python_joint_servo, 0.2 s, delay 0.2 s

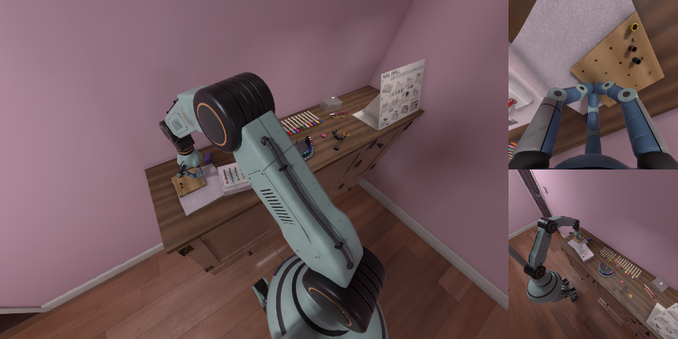R joints -15 38 83 -3 52 -5, 546 153 51, 0 0 -100, 93 37 0, 2, tips 0 -9 146, 8 4 146, -8 5 146. Torso joints 290. Base. Head -31 52. Camera 36 171 645, 53 -32 -78, -52 -85 0
arm.servo_j([-0.269, 0.669, 1.449, -0.044, 0.907, -0.084])
arm.gripper.move(0.002)
arm.move_thumb(0.000, -0.009, 0.146)
arm.move_index(0.008, 0.004, 0.146)
arm.move_middle(-0.008, 0.005, 0.146)
torso.move(0.290)
base.move(0.000, 0.000, 0.000)
head.move(-0.548, 0.899)

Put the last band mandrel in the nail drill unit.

arm.servo_j([-0.270, 0.631, 1.435, -0.042, 0.960, -0.068])
arm.gripper.move(0.000)
arm.move_thumb(0.000, -0.002, 0.142)
arm.move_index(-0.002, -0.001, 0.140)
arm.move_middle(0.001, -0.001, 0.140)
